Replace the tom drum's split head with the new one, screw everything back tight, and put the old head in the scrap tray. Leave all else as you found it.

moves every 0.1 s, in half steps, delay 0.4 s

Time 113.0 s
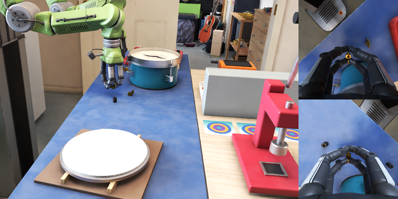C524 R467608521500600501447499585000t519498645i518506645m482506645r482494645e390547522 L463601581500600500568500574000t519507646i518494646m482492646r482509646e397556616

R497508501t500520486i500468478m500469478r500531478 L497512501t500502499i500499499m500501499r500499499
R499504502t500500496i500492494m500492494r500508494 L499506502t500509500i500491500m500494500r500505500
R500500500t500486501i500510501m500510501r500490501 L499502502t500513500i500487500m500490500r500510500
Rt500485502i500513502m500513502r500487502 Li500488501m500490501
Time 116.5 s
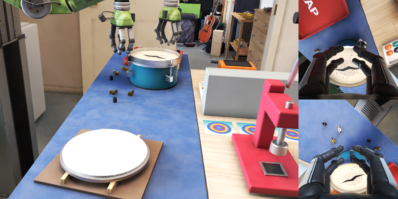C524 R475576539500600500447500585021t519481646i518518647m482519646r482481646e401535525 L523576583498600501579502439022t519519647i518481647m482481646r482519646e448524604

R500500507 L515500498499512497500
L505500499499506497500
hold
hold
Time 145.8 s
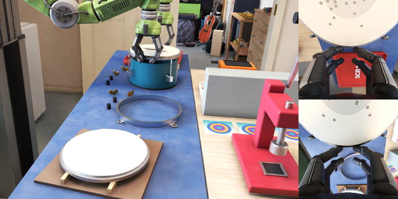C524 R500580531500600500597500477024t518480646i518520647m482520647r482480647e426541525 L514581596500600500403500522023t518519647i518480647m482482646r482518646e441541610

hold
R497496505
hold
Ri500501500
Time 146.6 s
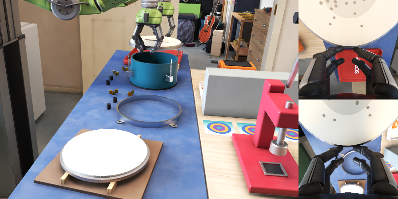C524 R500572531500600499597500477024t519480647i518520647m482520647r482480647e427535525 L515573596500600500403500522023t518519647i518481647m482482646r482518646e444538609

B500513500
B500523499
B499531499
Ri500501499 B499540499
Rt500499500 B499547499
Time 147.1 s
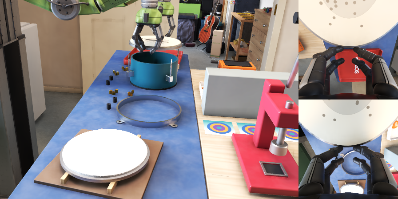C524 R500572531500600500597500477024t519480646i518520647m482520647r482480647e427535526 L515573596500600500403500522023t518519647i518481647m482482646r482518646e444538610

B499553498
R499498506i500501500 B499558498
Rt500500501 B499561498
Ri500501501 B499562499
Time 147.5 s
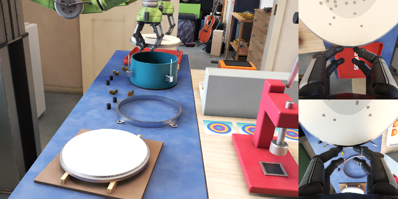C524 R500572543500600500597500477024t519480646i518520647m482520647r482480647e427535538 L515573608500600501403500523023t518519647i518481647m482482646r482518646e444538623

B499561499
B500560498
Rt501499500 B500558498
B499554499
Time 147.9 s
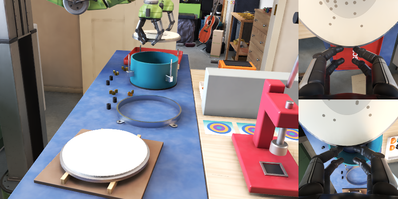C524 R501572568500600500597500476024t518480646i518520646m482520647r482480647e428535563 L516573632500600500403500523023t518519647i518481647m482482646r482518646e445538647

B499547499
B499540499
B499533499
B500524499
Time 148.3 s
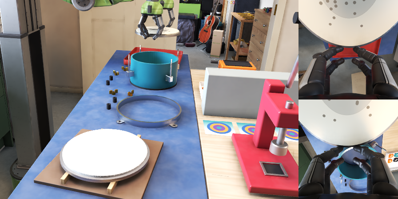C524 R502572594500600499597500476024t518480647i518521647m482520647r482480647e429535588 L518573658500600500403500524023t518519647i518481647m482482646r482518646e447538672

B500514500
Ri500500501
hold
hold
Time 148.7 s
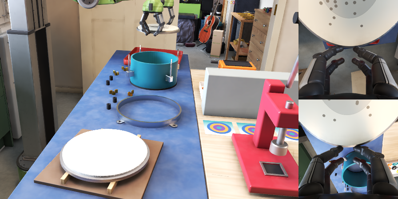C524 R503572612500600499597500476024t518480647i518520647m482520647r482480647e430535606 L519573676500600500403500524023t518519647i518481647m482482646r482518646e448538690

hold
Ri500500499
hold
hold
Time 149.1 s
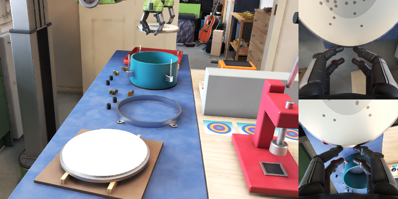C524 R503572615500600499597500476024t518480647i518520647m482520647r482480647e430535610 L519573679500600500403500524023t518519647i518481647m482482646r482518646e448538694

hold
Rt501499499
Ri500501500
R498498503501498498500 L492498493
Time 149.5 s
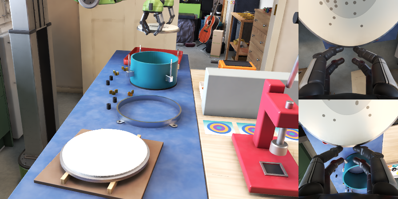C524 R503572614500600500597500476024t518480647i518520647m482520647r482480647e430535610 L519573679500600500403500524023t518519647i518481647m482482646r482518646e448538694

R497504505501496498500t501500500 L486502496500496500500
R496514507500492500500t500499500i500499500m500498499r500502499 L478510501498494499500
R496530507502490501500e496512500 L471526501498490499500e475520506
R496546507503490499500r500501500e493518500 L471546501499490502500e471524506
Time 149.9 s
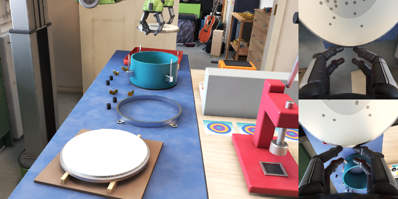C524 R503572614500600499597500476024t519479646i518519646m482520647r482480647e430535610 L519573679500600500403500524023t518519647i518481647m482482646r482518646e448538694

R497568505501492498500 L480568497499494502500
R498580503 L489582495
R500582504 L496580495498498499500
R500574504 L497572493
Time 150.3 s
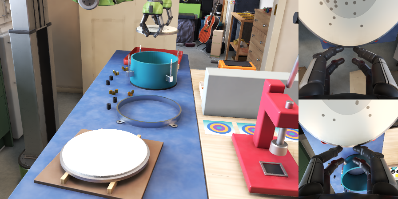C524 R503576614500600499598500481024t518479646i518519646m482519646r482481646e429537610 L516576680500600500402500519023t518519647i518481647m482482646r482518646e444541694

R497552505 L496550495
R496528507 L496530495
R496510507 L496512495
R497502505
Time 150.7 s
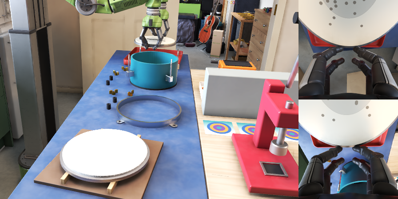C524 R503592614500600499599500484024t518479646i518518646m482518646r482481646e427544610 L513592680499600501401499516023t518519647i518481647m482483646r482518646e440547695

L496498495
hold
hold
hold
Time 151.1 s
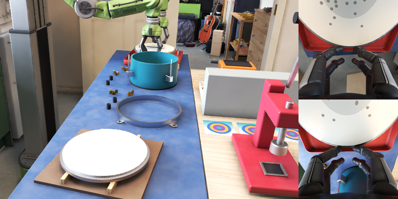C524 R503600614500600499599500484024t518479646i518518646m482518646r482481646e426546610 L513600680500600500401500516023t518519647i518481647m482483646r482518646e438548696

R500506504 L499506495
R502516504 L500516493
R503528502 L501528491
R501536503 L502536492
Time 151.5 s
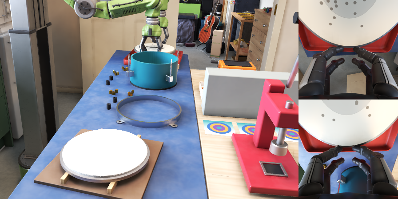C524 R503601614501600499599499484024t518479646i518518646m482518646r482481646e426547610 L513601680500600500401500516023t518519647i518481647m482483646r482518646e438548696

R500536504 L500536493
R500530504 L496532495
R497522505 L496522495
R497516505 L496514495
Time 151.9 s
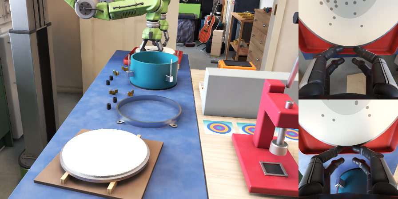C524 R504605614500600499599500484024t518479646i518518646m482518646r482481646e426547609 L514605679500600500401500516023t518519647i518481647m482483646r482518646e439548696

L499506495
hold
R499500506 L496500495
hold
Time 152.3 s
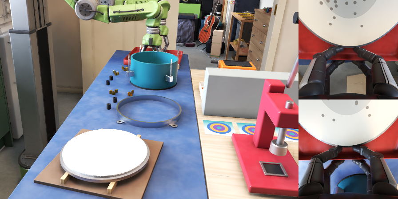C524 R504612614500600499599500484024t518479646i518518646m482518646r482481646e426548609 L514612679500600500401500516023t518519647i518481647m482483646r482518646e439548695

L498500496r500499500
R496500502i500501500m500501500 Lt500499500i500501500m500499500r500501500
R497500501i500503500m500502500r500498500 L497500501t500501500i500499500m500497500r500502500
R497498498t500500501m500503501r500497501 L499500502t500502500i500497500m500496500r500504500
R498498496i500503501r500497500 L500500504t500503500
